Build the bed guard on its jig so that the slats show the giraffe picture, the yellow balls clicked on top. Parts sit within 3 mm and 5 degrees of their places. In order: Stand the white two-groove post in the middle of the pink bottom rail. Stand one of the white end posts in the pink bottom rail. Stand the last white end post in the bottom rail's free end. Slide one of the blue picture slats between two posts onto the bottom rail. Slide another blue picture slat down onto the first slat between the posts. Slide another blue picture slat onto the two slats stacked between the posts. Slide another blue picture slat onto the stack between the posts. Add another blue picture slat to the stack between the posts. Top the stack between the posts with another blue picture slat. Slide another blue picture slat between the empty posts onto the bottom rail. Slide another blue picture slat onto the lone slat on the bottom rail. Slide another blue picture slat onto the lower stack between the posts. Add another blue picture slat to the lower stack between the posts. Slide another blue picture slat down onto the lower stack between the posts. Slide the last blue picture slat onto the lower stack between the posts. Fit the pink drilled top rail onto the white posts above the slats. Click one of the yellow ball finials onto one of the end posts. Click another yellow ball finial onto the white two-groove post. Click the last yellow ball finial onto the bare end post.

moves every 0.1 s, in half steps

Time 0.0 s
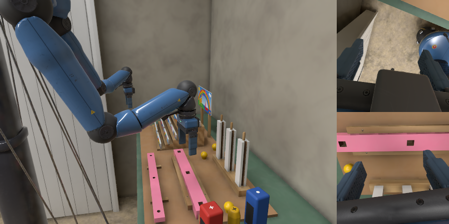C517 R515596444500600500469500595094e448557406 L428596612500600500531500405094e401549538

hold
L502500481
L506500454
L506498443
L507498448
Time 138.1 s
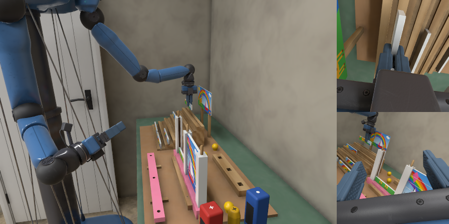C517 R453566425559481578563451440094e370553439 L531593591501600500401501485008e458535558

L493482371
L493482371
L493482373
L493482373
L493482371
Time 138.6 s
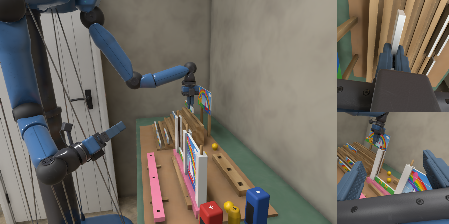C517 R453566425559481578563451440094e370553439 L530588555501600500401501485008e452542543

L491482371
L493482371
L493482371
L493482373
L493480375
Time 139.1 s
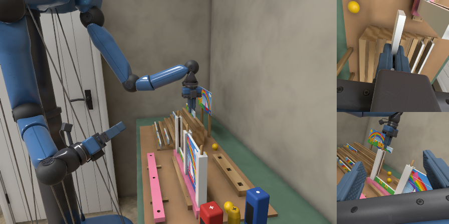C517 R453566425559481578563451440094e370553439 L528583523500600500401500485008e451543530

L493480375
L493480375
L494482377
L494482387
L495486415
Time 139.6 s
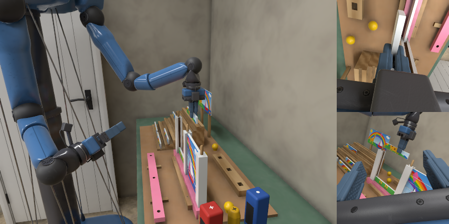C517 R453566425559481578563451440094e370553439 L526578486500600500401500485008e455538516

L497492445
L498494470
L499496484
hold
L500498498500502500500
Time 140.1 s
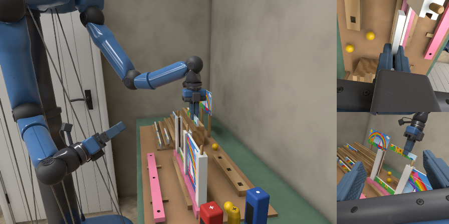C517 R453566425559481578563451440094e370553439 L526576477500600500401500485008e456536512

hold
hold
L477504498
L454508495
L450508494
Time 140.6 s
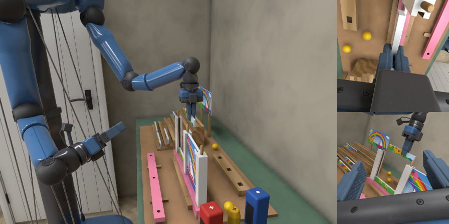C517 R453566425559481578563451440094e370553439 L523577476500600500401500486008e452538512

L458506496500498500500
L473508497
L487512498
L498514498
L500514500
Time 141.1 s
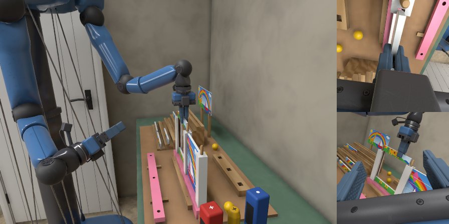C517 R453566425559481578563451440094e370553439 L515580475500600500401500485008e447541514

hold
hold
hold
hold
L500500500
